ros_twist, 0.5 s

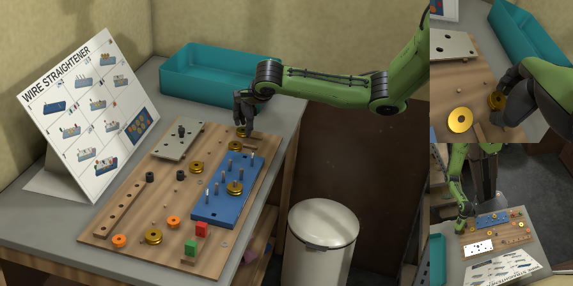R 461 -448 47, -1 1 -100, 40 -92 -1, 42, tips 15 18 124, 24 75 126, 6 75 125, -10 40 66. Base. Camera 440 790 808, 7 -83 -55, -100 -9 2

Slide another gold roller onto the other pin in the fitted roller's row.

twist: {linear: {x: 0.004, y: -0.018, z: -0.010}, angular: {x: 0.00, y: 0.00, z: -0.02}}
gripper: {position: 0.042}
thumb: {thumb_x: 0.000, thumb_y: 0.000, thumb_z: 0.000}
index: {index_x: 0.000, index_y: 0.000, index_z: 0.000}
middle: {middle_x: 0.000, middle_y: 0.000, middle_z: 0.000}
ring: {ring_x: 0.000, ring_y: 0.000, ring_z: 0.000}
cmd_vel: {linear: {x: 0.000, y: 0.000}, angular: {z: 0.000}}
